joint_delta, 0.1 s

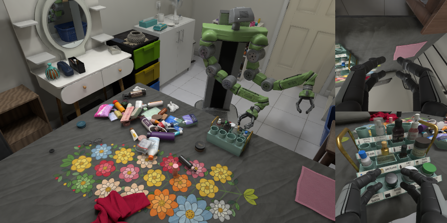R joints -58 31 27 29 79 123 -33, 529 119 69, 62 -60 -50, -70 -71 0, 42, tips 18 -29 147, 18 29 146, -18 29 147, -18 -29 147. L joints 50 4 64 65 85 -129 -105, 532 496 252, 69 -13 -71, 40 88 24, 24, tips 18 20 147, 18 -20 147, -18 -20 147, -18 20 147. Torso joints 366. Base. Camera 1845 -334 1163, -78 -8 -62, -12 99 3

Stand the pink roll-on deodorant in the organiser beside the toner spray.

R476506528486469552465499t500500500i500500500m500500500r500500500 L500500500500499500500501t500500500i500500500m500500500r500500500 B500500500
